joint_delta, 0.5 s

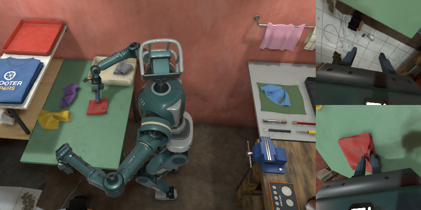R joints 71 54 -86 87 108 -65 21, 485 -220 828, -4 50 -87, 5 -86 -50, 17. L joints 105 66 -106 99 95 -86 -48, 458 361 942, 0 0 -100, -98 -18 0, 66. Torso joints 363. Base. Camera -42 918 2274, 6 -61 -79, -100 -8 -1

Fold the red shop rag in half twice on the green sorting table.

R507512505504501489495516 B500500500
